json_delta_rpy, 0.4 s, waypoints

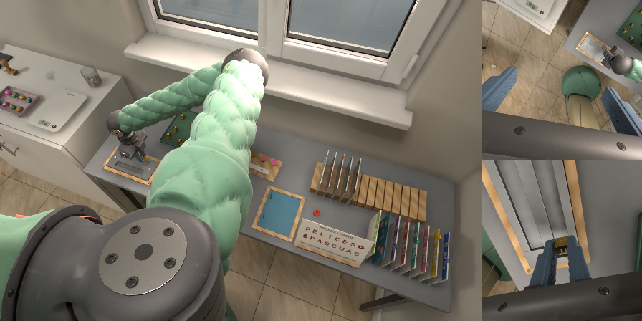R 627 141 821, 0 0 -100, 95 -31 0, 15. L 678 425 1416, 0 0 -100, 0 -100 0, 110. Base. Camera 46 -337 1783, 51 7 -85, 7 -100 -4

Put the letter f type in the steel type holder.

{"right": {"position": {"x": -3.8, "y": -4.2, "z": -13.4}, "rotation": {"roll": -0.3, "pitch": 0.1, "yaw": -1.0}, "grip": 0.00}, "left": {"position": {"x": -0.1, "y": 0.2, "z": 0.0}}, "base": {"forward": 0.3, "left": 0.2, "turn_left": 0.0}}
